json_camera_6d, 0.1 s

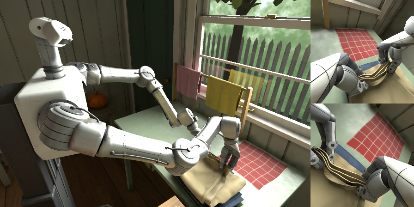R 341 320 938, -38 92 0, 74 31 60, 2, tips 16 36 134, 25 53 135, 6 55 135, -11 55 131. L 275 274 1024, -3 90 -43, -91 -21 -37, 2, tips 16 -39 135, 26 -57 136, 7 -57 137, -11 -54 132. Base. Camera 1598, -2 -89 -46
{"right": {"position": [0.341, 0.320, 0.938], "rotation": [-0.553, -0.229, 0.801, 0.739, 0.308, 0.599], "gripper": 0.002, "thumb": [0.016, 0.036, 0.134], "index": [0.025, 0.053, 0.135], "middle": [0.006, 0.055, 0.135], "ring": [-0.011, 0.055, 0.131]}, "left": {"position": [0.275, 0.274, 1.024], "rotation": [0.420, -0.377, -0.825, -0.907, -0.208, -0.366], "gripper": 0.002, "thumb": [0.016, -0.039, 0.135], "index": [0.026, -0.057, 0.136], "middle": [0.007, -0.057, 0.137], "ring": [-0.011, -0.054, 0.132]}, "base": [0.000, 0.000, 0.000]}

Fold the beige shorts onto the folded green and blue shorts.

{"right": {"position": [0.342, 0.320, 0.937], "rotation": [-0.557, -0.229, 0.798, 0.743, 0.292, 0.603], "gripper": 0.004, "thumb": [0.017, 0.041, 0.134], "index": [0.025, 0.063, 0.135], "middle": [0.007, 0.062, 0.135], "ring": [-0.011, 0.061, 0.131]}, "left": {"position": [0.275, 0.272, 1.025], "rotation": [0.414, -0.373, -0.830, -0.910, -0.198, -0.364], "gripper": 0.000, "thumb": [0.017, -0.043, 0.134], "index": [0.025, -0.059, 0.135], "middle": [0.006, -0.059, 0.135], "ring": [-0.011, -0.060, 0.132]}, "base": [0.000, 0.000, 0.000]}
